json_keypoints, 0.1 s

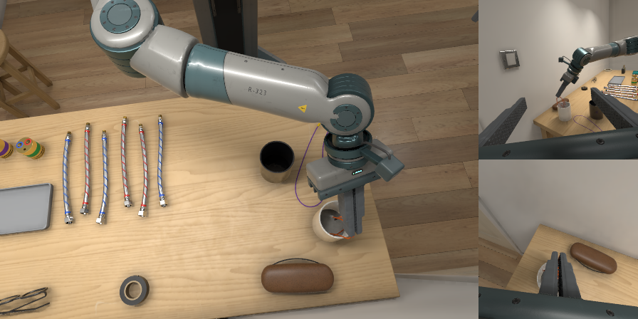R 799 184 155, 58 13 -81, 23 -97 0, 3. L 536 481 316, 63 -77 -7, -77 -64 2, 128. Camera 853 -1 751, -34 -2 -94, 11 99 -6
{"right": {"points": [729.6, 168.2, 251.8, 795.9, 195.8, 154.9, 801.4, 173.0, 155.0]}, "left": {"points": [460.2, 573.6, 324.6, 479.0, 434.1, 317.8, 593.2, 528.1, 314.5]}}

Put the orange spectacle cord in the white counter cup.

{"right": {"points": [716.7, 165.6, 216.2, 782.9, 194.7, 119.5, 789.0, 169.1, 119.6]}, "left": {"points": [460.1, 573.5, 324.5, 479.0, 434.0, 317.7, 593.2, 528.0, 314.6]}}
